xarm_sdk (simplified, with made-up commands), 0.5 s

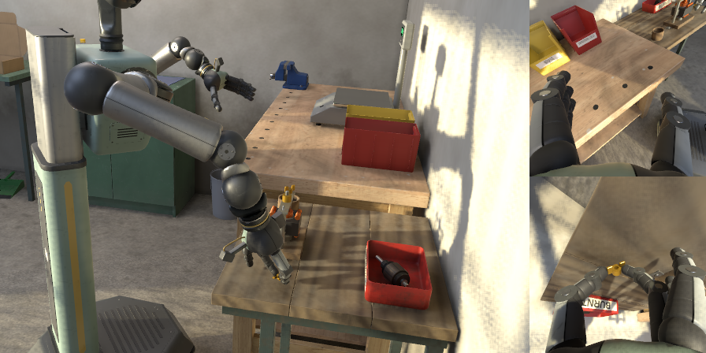R 190 -711 30, 42 2 -91, -6 100 -1, 19, tips 0 -24 145, 23 80 144, 0 13 148, -23 82 144. L 494 77 205, 29 -83 -48, -95 -19 -25, 126, tips 0 76 145, 23 -74 147, 0 -74 147, -23 -74 147. Camera -352 -1507 621, 49 79 -36, 86 -51 5
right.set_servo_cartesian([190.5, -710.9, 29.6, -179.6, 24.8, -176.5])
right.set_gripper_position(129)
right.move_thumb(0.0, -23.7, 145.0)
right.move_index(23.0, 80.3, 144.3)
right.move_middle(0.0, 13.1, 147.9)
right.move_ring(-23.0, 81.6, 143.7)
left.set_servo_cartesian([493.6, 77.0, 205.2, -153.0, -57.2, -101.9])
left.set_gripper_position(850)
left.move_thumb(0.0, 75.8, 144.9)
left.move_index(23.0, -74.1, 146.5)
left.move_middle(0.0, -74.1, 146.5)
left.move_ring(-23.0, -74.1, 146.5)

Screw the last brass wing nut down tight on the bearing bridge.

right.set_servo_cartesian([190.8, -711.0, 32.3, -179.6, 24.8, -176.5])
right.set_gripper_position(28)
right.move_thumb(0.0, -17.3, 142.7)
right.move_index(23.0, 79.9, 144.5)
right.move_middle(0.0, 0.7, 142.2)
right.move_ring(-23.0, 81.5, 143.8)
left.set_servo_cartesian([493.7, 77.4, 205.1, -153.0, -57.3, -101.8])
